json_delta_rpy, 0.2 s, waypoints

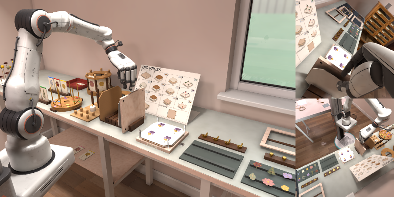R 566 -221 237, -1 1 -100, -32 -95 -1, 4, tips 22 48 177, 22 85 179, 9 62 105, -14 57 94, -30 56 85. Base. Camera -529 -666 664, 88 27 -39, 28 -96 -2

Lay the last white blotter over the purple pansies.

{"arm": {"position": {"x": -1.8, "y": -0.5, "z": -20.7}, "rotation": {"roll": -0.1, "pitch": 0.0, "yaw": 0.3}, "thumb": {"thumb_x": -0.1, "thumb_y": 0.0, "thumb_z": 0.0}, "index": {"index_x": 0.2, "index_y": 0.0, "index_z": 0.1}, "middle": {"middle_x": 0.0, "middle_y": 0.0, "middle_z": 0.1}, "ring": {"ring_x": 0.0, "ring_y": 0.0, "ring_z": -0.1}, "little": {"little_x": -0.4, "little_y": -0.2, "little_z": -0.3}}, "base": {"forward": 0.2, "left": 0.0, "turn_left": 0.0}}
